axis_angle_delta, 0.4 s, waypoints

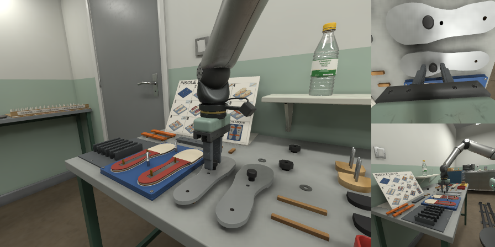R 545 193 24, 0 0 -100, -100 1 0, 36. Base. Camera 171 -1 222, 78 58 -22, 59 -81 -3

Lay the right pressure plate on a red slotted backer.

position: 0.0 0.0 0.0; rotation: -0.73 -0.66 0.18 0.5; gripper: 0.0
base: 0.0 0.0 0.0
